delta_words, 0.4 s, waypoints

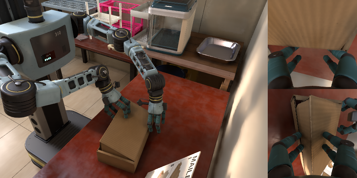R -45 635 634, 42 89 -17, 83 -45 -31, 50, tips 19 -33 131, 19 33 131, -19 34 131, -19 -31 131. L 126 688 615, 11 97 -23, 38 17 91, 60, tips 19 37 130, 19 -39 131, -19 -38 131, -19 38 131. Base. Camera 1352, 1 61 79, 100 -2 0

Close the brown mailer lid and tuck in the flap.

R left 20 down 18 away 1 tipaway 6 tipleft 15 close 3t500502500i500499501m500497500r500498501 L right 0 tipaway 0 open 1t500501501i500500501m500500500r500500500 B500500500
